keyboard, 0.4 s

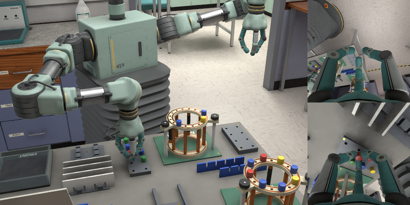R -97 682 927, -1 100 0, -23 0 97, 12, tips 0 -13 145, 12 7 146, -13 8 145. L 375 460 1294, 0 100 0, 91 0 41, 22, tips 0 19 147, 16 -10 146, -16 -9 147. Base. Camera 730, -2 47 88, 100 3 0

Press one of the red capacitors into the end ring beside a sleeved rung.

R> d39 r68 w24 e6 x11 thumb 0 2 -1 index -3 -2 -2 middle 3 -2 -3
